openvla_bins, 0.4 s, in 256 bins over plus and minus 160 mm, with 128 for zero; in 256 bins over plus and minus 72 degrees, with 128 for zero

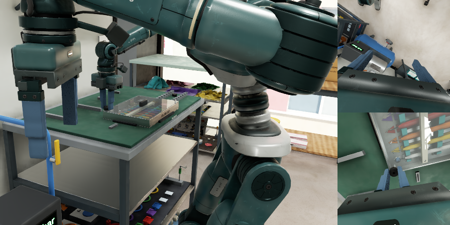R -234 -25 1202, -4 95 30, 90 17 -41, 22. L -155 25 437, -4 95 30, -2 30 -95, 110. Base. Camera 1251, 4 -95 -30

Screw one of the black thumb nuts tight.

128 128 128 128 126 128 86 128 128 128 128 128 128 255 128 128 128
